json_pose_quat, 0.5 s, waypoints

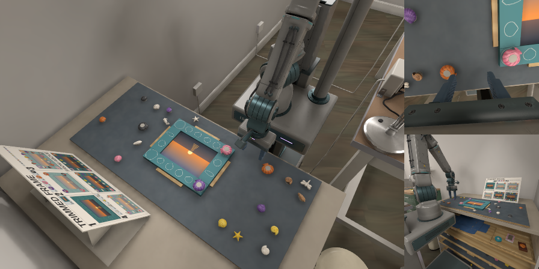R 352 68 92, 1 0 -100, -4 -100 0, 58. Base. Camera 817 228 864, -45 -37 -82, -59 81 -4
{"arm": {"position": [0.352, 0.068, 0.092], "rotation": [0.002, -1.000, 0.022, -0.003], "gripper": 0.058}, "base": [0.000, 0.000, 0.000]}

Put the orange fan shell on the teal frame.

{"arm": {"position": [0.342, 0.132, 0.075], "rotation": [0.005, -0.991, -0.134, 0.000]}}
